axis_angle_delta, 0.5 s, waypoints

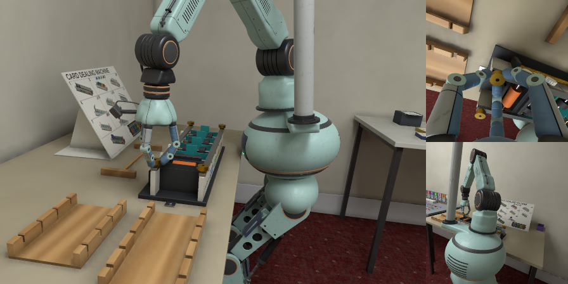R 268 419 102, 0 0 -100, -17 -99 0, 21, tips 0 -18 146, 16 9 146, -16 9 146. Base. Camera 61 1135 368, 9 -96 -28, -99 -12 7

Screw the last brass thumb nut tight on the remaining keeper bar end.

position: 0.0 0.0 0.3; rotation: 0.00 0.00 1.00 46.0; gripper: 3.1; thumb: 0.0 -0.5 -0.1; index: 0.4 0.3 -0.1; middle: -0.4 0.2 -0.1
base: 0.0 0.0 0.0
